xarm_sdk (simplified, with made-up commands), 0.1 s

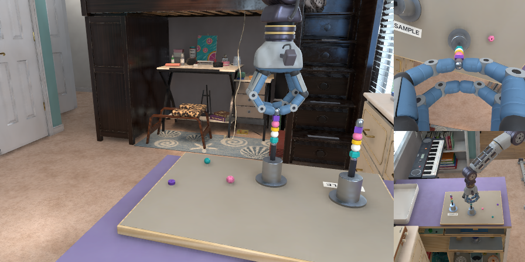R 940 26 168, 0 0 -100, -98 19 0, 7, tips 18 -12 130, 18 12 130, -18 6 130, -18 -5 130. Base. Camera 631 -570 334, 22 93 -30, 97 -23 0
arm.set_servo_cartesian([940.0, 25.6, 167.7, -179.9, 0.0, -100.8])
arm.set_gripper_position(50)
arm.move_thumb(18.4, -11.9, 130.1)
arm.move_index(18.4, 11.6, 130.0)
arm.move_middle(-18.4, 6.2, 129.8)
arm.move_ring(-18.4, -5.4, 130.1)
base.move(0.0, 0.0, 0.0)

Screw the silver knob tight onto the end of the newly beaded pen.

arm.set_servo_cartesian([946.9, 22.5, 167.8, -179.9, -0.1, -127.8])
arm.set_gripper_position(0)
arm.move_thumb(18.4, -7.0, 127.5)
arm.move_index(18.4, 3.6, 125.7)
arm.move_middle(-18.4, -1.8, 125.0)
arm.move_ring(-18.4, 1.9, 125.9)
base.move(0.0, -0.1, 0.0)
